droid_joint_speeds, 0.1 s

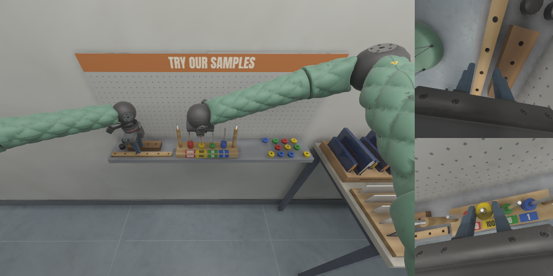R joints 96 26 -112 116 -131 74 102, 735 26 142, 57 0 -82, 0 -100 0, 31. L joints 77 60 -94 110 78 -78 -38, 705 328 59, 0 -1 -100, 100 0 0, 34. Torso joints 754. Base. Head 0 44. Camera 146 3 667, 72 -1 -70, -1 -100 0

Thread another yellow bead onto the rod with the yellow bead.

[-0.26, -0.06, -0.13, -0.14, -0.31, -0.09, 0.11, 0.78, -0.04, -0.01, 0.01, -0.01, -0.03, 0.01, 0.00, 0.69, 0.020, 0.000, 0.000, 0.00, 0.00, 0.00]
